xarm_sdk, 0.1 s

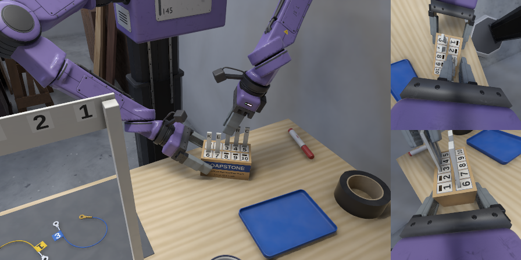R 455 -126 35, 56 66 -50, 77 -64 0, 82. L 468 -71 126, -22 -26 -94, -77 64 0, 20. Camera 946 -494 588, -67 44 -60, 54 84 2
right.set_servo_cartesian([454.6, -125.7, 35.3, 179.6, -59.9, 50.4])
right.set_gripper_position(744)
left.set_servo_cartesian([468.4, -70.8, 125.9, -180.0, -20.0, -130.0])
left.set_gripper_position(181)

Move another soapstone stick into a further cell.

right.set_servo_cartesian([454.7, -125.8, 35.2, 179.7, -59.9, 50.3])
right.set_gripper_position(693)
left.set_servo_cartesian([468.7, -70.8, 125.9, -180.0, -20.0, -130.0])
left.set_gripper_position(0)
